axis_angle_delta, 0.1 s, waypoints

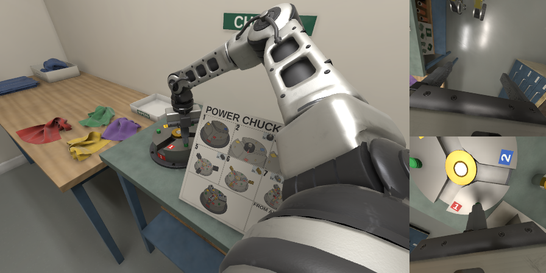R 474 -456 960, 0 0 -100, -61 -79 0, 0. L 357 188 1307, 0 0 -100, 0 100 0, 110. Base. Head -53 36. Camera 93 -70 1357, 49 -65 -58, -79 -61 0

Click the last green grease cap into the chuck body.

right position: 0.0 0.0 -0.1; rotation: -0.99 0.08 0.10 0.3; gripper: 2.6
left position: 0.1 0.0 0.0
base: -0.1 0.0 0.0
head: 0.8 -0.2
